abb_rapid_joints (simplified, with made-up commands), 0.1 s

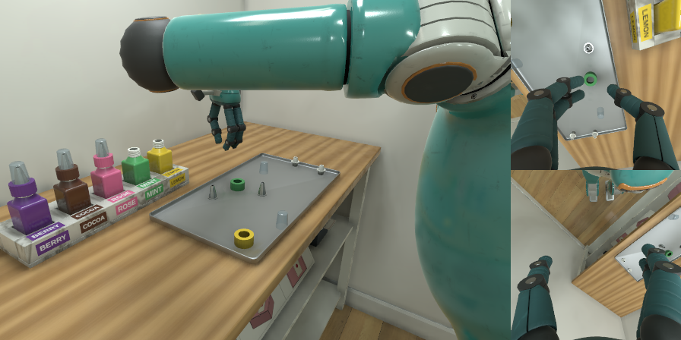R joints 111 53 -48 120 122 -108 11, 293 -84 1162, 0 0 -100, 0 100 0, 126, tips 0 -75 146, 12 74 147, -12 74 147. L joints 62 75 -41 98 -94 96 56, 472 365 935, -1 1 -100, 93 36 0, 33, tips 0 25 145, 12 -25 147, -12 -24 146. Torso joints 466. Base. Camera -246 528 1170, 87 -30 -39, -31 -95 3
T_ROB_R: MoveAbsJ [111.2,52.5,-47.5,120.3,122.1,-108.3,11.5], v10, fine, tool0;
T_ROB_R: g_MoveTo 126.1;
T_ROB_R: Set_thumb [0.0,-74.9,145.6];
T_ROB_R: Set_index [11.5,73.6,146.7];
T_ROB_R: Set_middle [-11.5,73.6,146.7];
T_ROB_L: MoveAbsJ [62.2,75.2,-41.4,98.4,-94.4,96.3,56.4], v10, fine, tool0;
T_ROB_L: g_MoveTo 32.7;
T_ROB_L: Set_thumb [0.0,25.3,145.4];
T_ROB_L: Set_index [11.5,-24.8,146.6];
T_ROB_L: Set_middle [-11.5,-24.1,146.2];
Set_torso [465.6];
Set_base [0.0,0.0,0.0];

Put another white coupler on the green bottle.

T_ROB_R: MoveAbsJ [111.2,52.6,-47.5,120.3,122.0,-108.2,11.5], v10, fine, tool0;
T_ROB_L: MoveAbsJ [64.3,69.0,-43.5,100.6,-97.4,96.8,67.3], v400, fine, tool0;
T_ROB_L: g_MoveTo 32.5;
T_ROB_L: Set_thumb [0.0,25.0,145.3];
T_ROB_L: Set_index [11.5,-25.1,146.6];
T_ROB_L: Set_middle [-11.5,-24.2,146.1];
